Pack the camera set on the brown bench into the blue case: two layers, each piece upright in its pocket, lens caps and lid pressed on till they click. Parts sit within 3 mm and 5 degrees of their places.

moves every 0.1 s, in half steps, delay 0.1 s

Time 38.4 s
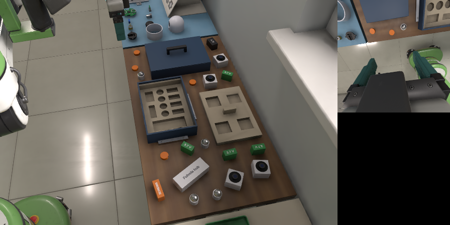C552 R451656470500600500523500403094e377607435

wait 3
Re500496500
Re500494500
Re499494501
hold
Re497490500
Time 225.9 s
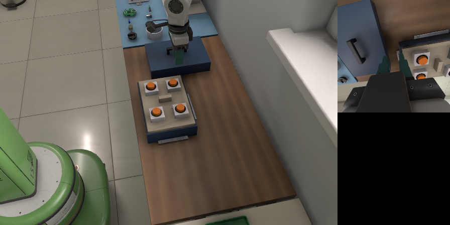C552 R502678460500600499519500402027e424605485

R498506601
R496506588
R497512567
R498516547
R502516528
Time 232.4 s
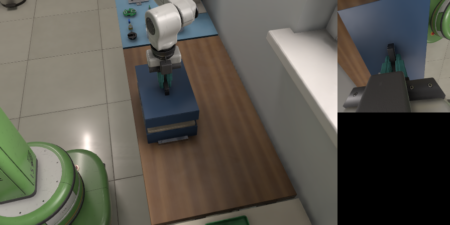C552 R491671417500600500402500481014e456596491

R500518500
R500508500
hold
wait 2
R499500499
R499502499
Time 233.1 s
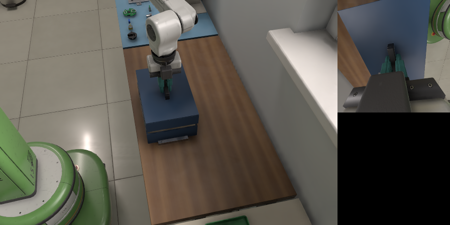C552 R491675416500600500402500481014e456598489

R499506499
R500508500
R500512500
R500512500
hold
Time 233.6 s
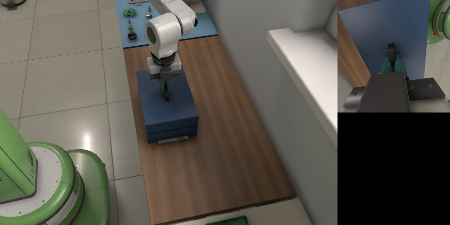C552 R491677416500600500402500481014e456598489

R500500500
R500500500
hold
hold
R500506500
R500512500
R500516500
R500520500
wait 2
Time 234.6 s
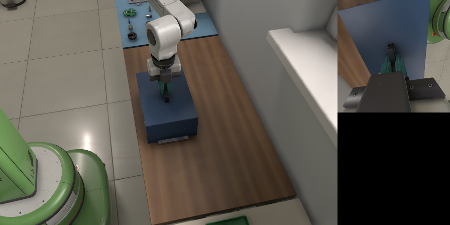C552 R491678416500600500402500481014e455599489

R500510500
R500502500
R500496500
R500492500
R500490500
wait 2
R501494499
R500498500500502500511
hold
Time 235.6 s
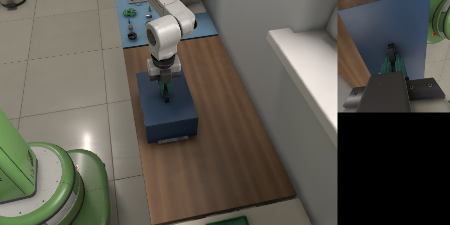C552 R491678416500600500402500481014e455599489

hold
hold
R500500500
hold
R500498500
R499488499
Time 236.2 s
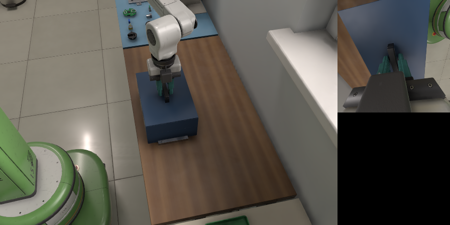C552 R491678416500600500402500481025e456598489

R499476499
R500460500
R503448500e502488507
R507444501
R514446502
